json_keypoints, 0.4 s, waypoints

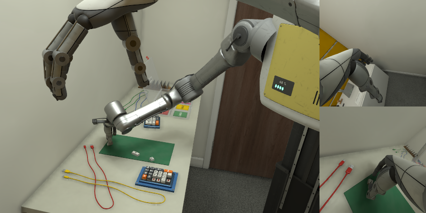R 425 -676 23, 0 2 -100, -21 -98 -2, 15, tips 16 29 122, 18 73 123, 7 47 80, -11 43 71. L 674 36 576, 0 0 -100, -100 0 0, 104, tips 9 10 133, 25 -112 135, 6 -113 135, -11 -113 131. Base. Camera 784 388 697, -47 -79 -39, -87 48 7
{"right": {"points": [424.2, -678.6, 143.4, 428.3, -659.1, 23.7, 421.0, -693.4, 23.0], "thumb": [16.1, 28.6, 122.4], "index": [17.7, 72.6, 123.4], "middle": [7.1, 47.3, 79.6], "ring": [-10.7, 43.2, 70.8]}, "left": {"points": [673.9, 35.4, 696.1, 611.8, 35.6, 576.2, 735.5, 35.7, 575.9], "thumb": [8.8, 9.9, 133.1], "index": [24.9, -112.4, 134.9], "middle": [6.5, -112.6, 135.3], "ring": [-11.3, -113.2, 131.3]}, "base": [0.0, 0.0, 0.000]}

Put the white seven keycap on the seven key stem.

{"right": {"points": [425.1, -677.9, 135.6, 427.5, -661.1, 15.9, 423.4, -690.6, 15.4], "thumb": [17.0, 33.6, 122.4], "index": [17.7, 67.6, 123.4], "middle": [7.1, 46.9, 79.2], "ring": [-10.7, 43.2, 70.9]}, "left": {"points": [674.4, 35.2, 695.8, 612.1, 35.5, 576.0, 735.8, 35.6, 575.6]}, "base": [0.2, 0.1, 0.000]}
